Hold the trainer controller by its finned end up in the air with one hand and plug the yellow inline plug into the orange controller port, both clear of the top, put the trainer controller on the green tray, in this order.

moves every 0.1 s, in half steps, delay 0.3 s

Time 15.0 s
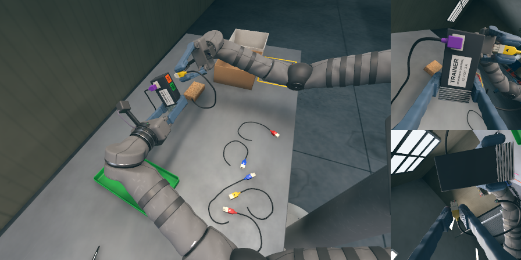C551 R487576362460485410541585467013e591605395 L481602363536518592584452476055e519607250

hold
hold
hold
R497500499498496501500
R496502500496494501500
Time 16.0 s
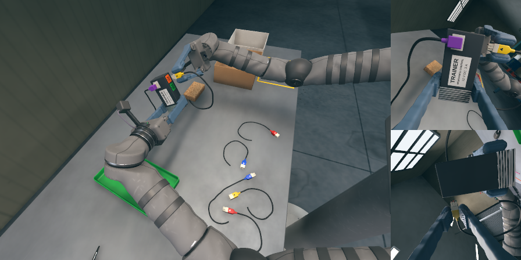C551 R485577362464482409541585467013e588600395 L481602363536518592584452476055e519607250

R494502502e456394474
R497500503e470422477 L502498499
Re484452487
hold
hold
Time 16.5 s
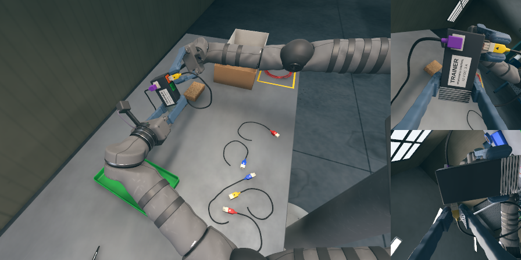C551 R484578363471477407541585467013e579582391 L481602363536518592584452476055e519607250

hold
hold
Re509526507
R500500500498502501500e518550515 L503498501
L504496500
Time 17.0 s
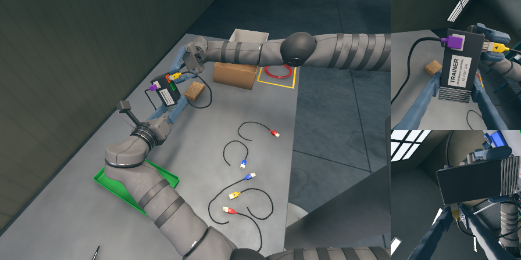C551 R484577363471478407541585467013e577576390 L481602363536518592584452476055e519607250

R502498499 L506496500
L509494497501502502500
R503500501499502498500 L512492498501502504500
R503500501 L516490498503502508500
R504502500 L518490498504504511500
